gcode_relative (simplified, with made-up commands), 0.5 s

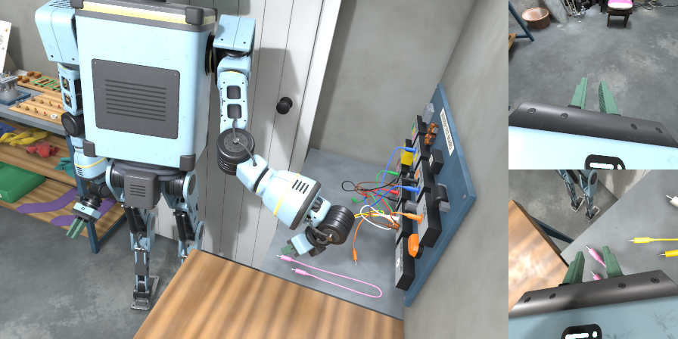R -345 -491 857, 36 38 -85, 73 -68 0, 34. L -120 326 504, -80 26 -55, 42 89 -20, 22. Base. Camera -1047 -377 1598, 82 2 -58, 10 -99 11

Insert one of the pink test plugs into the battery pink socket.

T1 G91 G1 X0.8 Y0.1 Z-32.9 A-0.2 B-0.3 C0.9 S34.3
